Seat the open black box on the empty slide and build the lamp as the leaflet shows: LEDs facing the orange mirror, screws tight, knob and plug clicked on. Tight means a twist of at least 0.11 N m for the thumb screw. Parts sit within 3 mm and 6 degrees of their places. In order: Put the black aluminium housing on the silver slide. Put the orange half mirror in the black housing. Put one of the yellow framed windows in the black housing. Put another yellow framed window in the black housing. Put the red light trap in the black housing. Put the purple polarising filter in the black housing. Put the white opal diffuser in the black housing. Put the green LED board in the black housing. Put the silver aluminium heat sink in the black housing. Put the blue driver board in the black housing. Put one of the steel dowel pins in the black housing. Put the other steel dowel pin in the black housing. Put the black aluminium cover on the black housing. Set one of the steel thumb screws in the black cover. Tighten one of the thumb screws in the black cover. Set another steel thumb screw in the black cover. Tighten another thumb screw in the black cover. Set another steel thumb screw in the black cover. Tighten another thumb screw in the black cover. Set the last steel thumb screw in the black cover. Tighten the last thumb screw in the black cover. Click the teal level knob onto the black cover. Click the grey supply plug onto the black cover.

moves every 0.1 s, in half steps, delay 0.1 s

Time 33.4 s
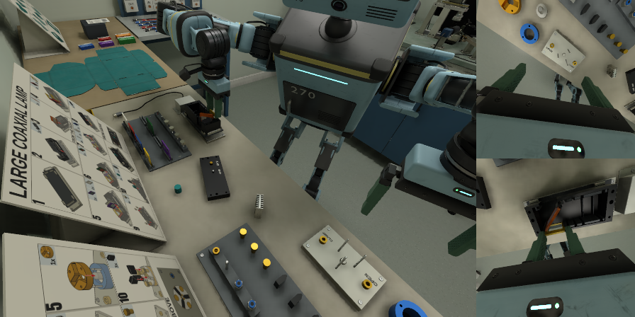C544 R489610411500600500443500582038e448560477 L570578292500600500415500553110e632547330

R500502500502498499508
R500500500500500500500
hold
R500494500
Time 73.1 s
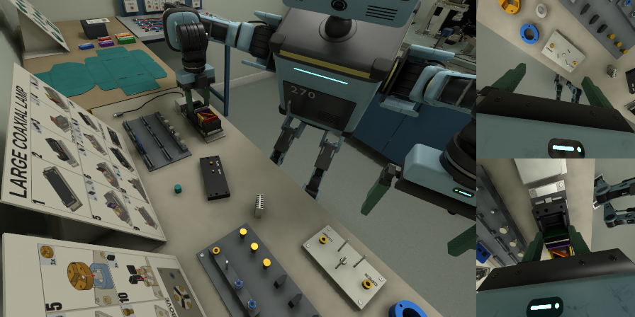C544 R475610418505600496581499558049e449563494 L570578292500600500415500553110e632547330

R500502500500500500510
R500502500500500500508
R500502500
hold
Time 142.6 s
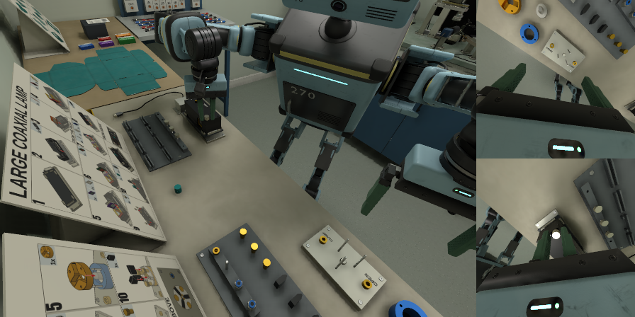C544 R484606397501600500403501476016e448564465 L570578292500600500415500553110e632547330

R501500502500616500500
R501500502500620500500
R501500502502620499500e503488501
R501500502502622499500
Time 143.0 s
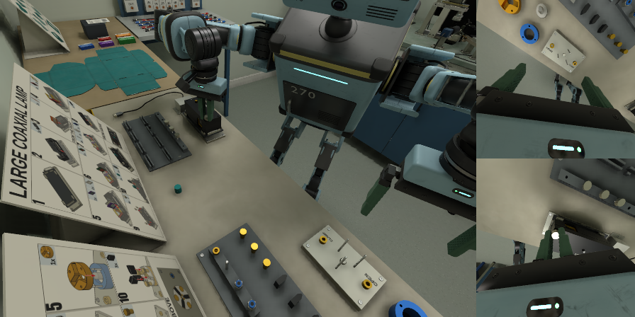C544 R484606397501600500411501546013e448562465 L570578292500600500415500553110e632547330

R501500502500622500500
R503500501501620502500
R503500501501620502500e501488502
R503500501500620500500
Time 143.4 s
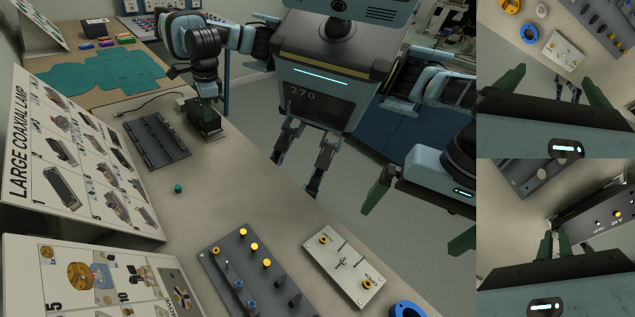C544 R484606397501600500480500598013e448560466 L570578292500600500415500553110e632547330

R501500502502620499500e503488501
R501500502502620499500
R501500502500620500500
R501500502500620500500e504484500
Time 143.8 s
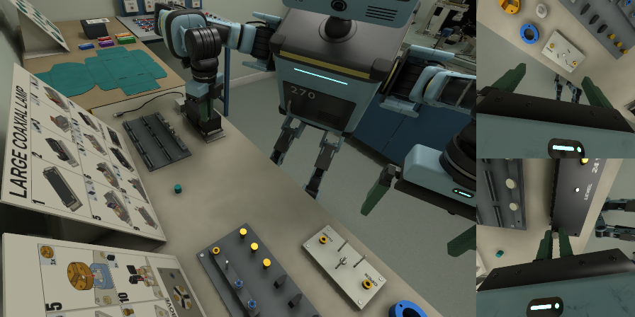C544 R484606397501600500564499577013e448558466 L570578292500600500415500553110e632547330

R501500502502620499500
R503500501503620501500
R503500501503622501500
R503500501500622500500e504486502
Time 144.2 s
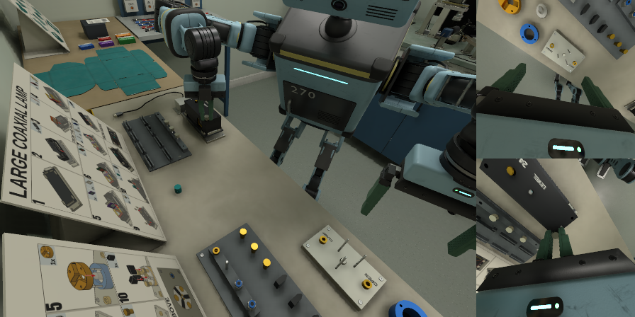C544 R484606397501600500600499498013e449556467 L570578292500600500415500553110e632547330

R503500501500620500500
R503500501500622500500
R502500499500622500500e504484502
R499500498500606500500
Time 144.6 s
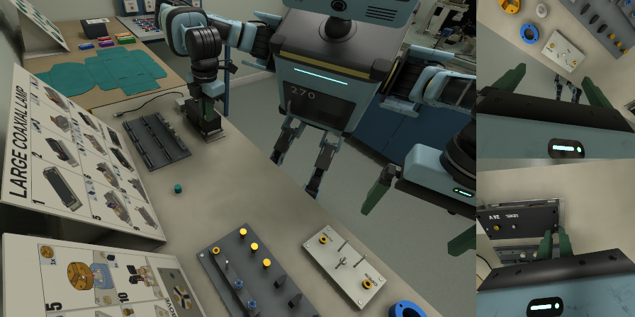C544 R484606398501600500561500421014e449554467 L570578292500600500415500553110e632547330

R499500498501562502500
R500500500500522500500
hold
hold
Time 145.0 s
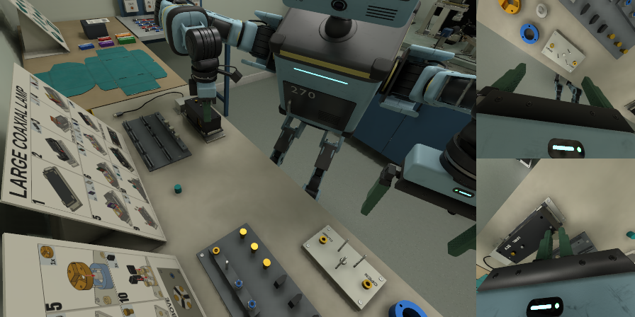C544 R484606397501600500516500401013e450551467 L570578292500600500415500553110e632547330

R500500500500534500500
R500500500500568500500
R500500500501580502500
R499500503503582501500e504486500
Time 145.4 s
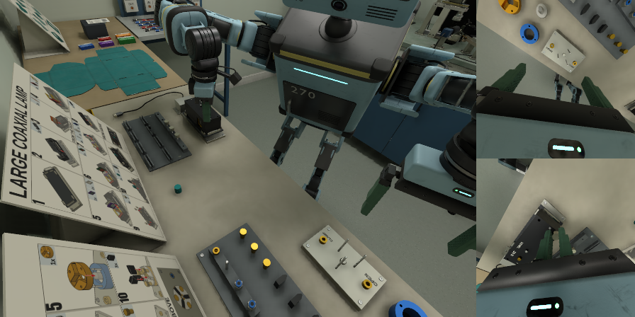C544 R484606397501600500492500400013e450551467 L570578292500600500415500553110e632547330

R499500503502584499500
R499500503502578499500
R501500502500548500500
R501500502500518500500
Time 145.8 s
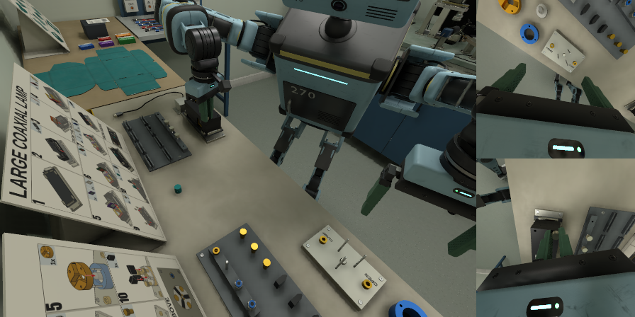C544 R484606397501600500438501422013e450549467 L570578292500600500415500553110e632547330

hold
hold
R501500502502500499514
hold
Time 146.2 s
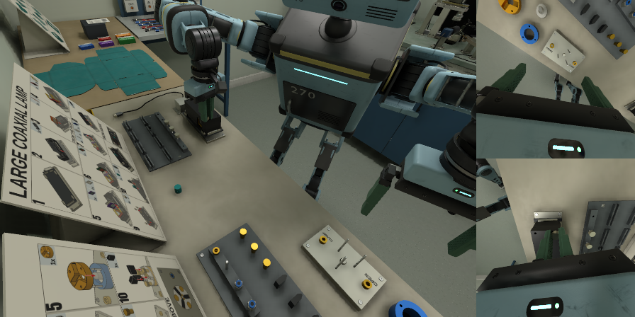C544 R484606397501600500432501427013e451549468 L570578292500600500415500553110e632547330

hold
hold
R500482500
R500452500
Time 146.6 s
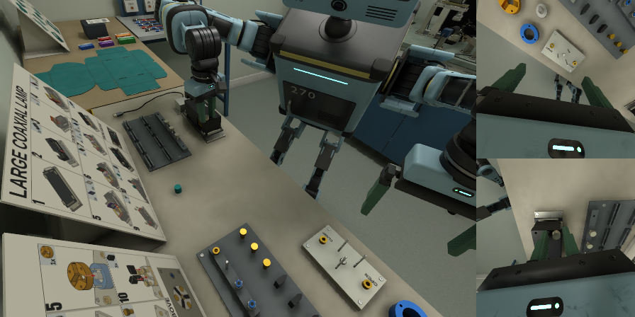C544 R484606398501600501432501427027e451549467 L570578292500600500415500553110e632547330

R494450497500478500500
R480478493500436500500e502496499
R469502490500404500500
R466508489500396500500
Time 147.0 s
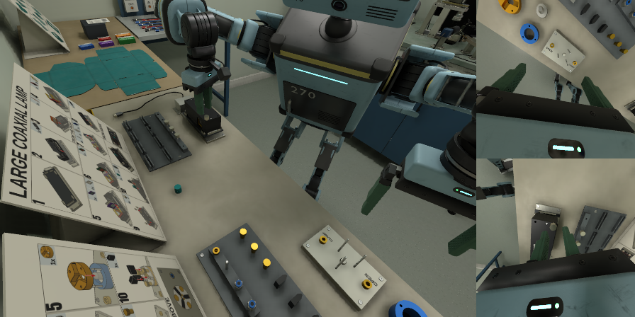C544 R482599396501600501457501410027e451547468 L570578292500600500415500553110e632547330

R466508489501394502500
R468508488500394500500e497512495
R466508489500394500500
R466506489500394500500
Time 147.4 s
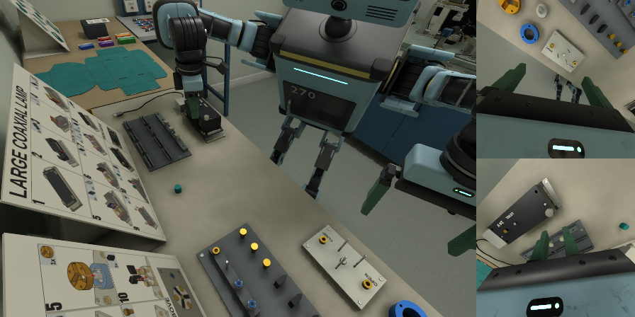C544 R474600394501600501534501406027e450551467 L570578292500600500415500553110e632547330

R468508488500394500500
R467508487500394500500e498510497
R467508487500394500500
R468506488500394500500
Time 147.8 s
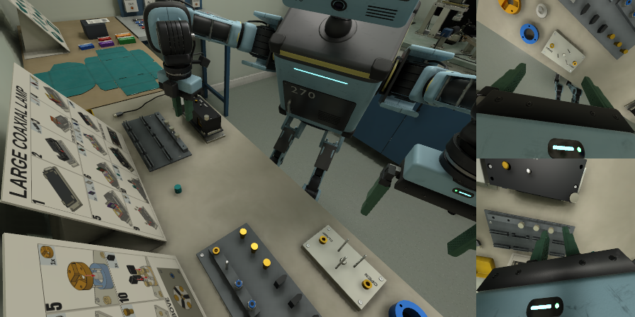C544 R468602392500600501586501449027e449554466 L570578292500600500415500553110e632547330

R472520491500404500500
R477540492500424500500
R485548495499452498500
R492540498500478500500
